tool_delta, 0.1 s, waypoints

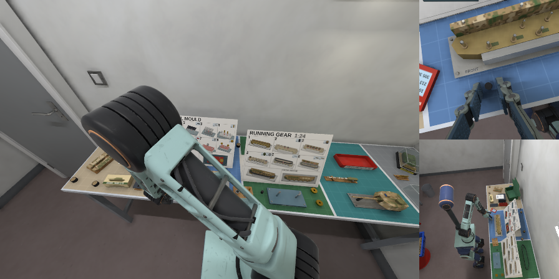R -163 720 320, 5 91 42, 100 -1 -10, 29. Base. Head 6 46. Camera 746, 0 72 70, 100 0 0

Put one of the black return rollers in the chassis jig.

R500500500500501499471 B500500500 E500498
